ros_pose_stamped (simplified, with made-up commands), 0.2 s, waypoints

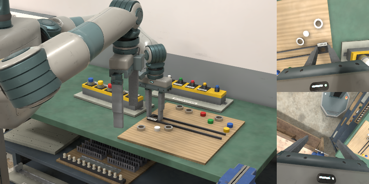R 495 -166 311, 0 0 -100, 0 100 0, 128. L 443 411 30, 0 0 -100, -94 33 0, 42. Base. Camera 807 -1221 820, -24 89 -38, 97 25 0
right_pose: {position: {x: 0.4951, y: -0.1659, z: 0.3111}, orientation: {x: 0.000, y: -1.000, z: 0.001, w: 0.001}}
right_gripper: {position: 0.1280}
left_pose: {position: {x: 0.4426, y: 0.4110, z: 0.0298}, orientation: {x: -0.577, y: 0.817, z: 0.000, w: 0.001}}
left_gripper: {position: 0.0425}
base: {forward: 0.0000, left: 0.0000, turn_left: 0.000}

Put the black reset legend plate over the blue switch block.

right_pose: {position: {x: 0.4950, y: -0.1658, z: 0.3112}, orientation: {x: 0.000, y: -1.000, z: 0.000, w: 0.001}}
left_pose: {position: {x: 0.4422, y: 0.4111, z: 0.0332}, orientation: {x: -0.577, y: 0.817, z: 0.000, w: 0.000}}
left_gripper: {position: 0.0325}
base: {forward: 0.0000, left: -0.0001, turn_left: 0.000}
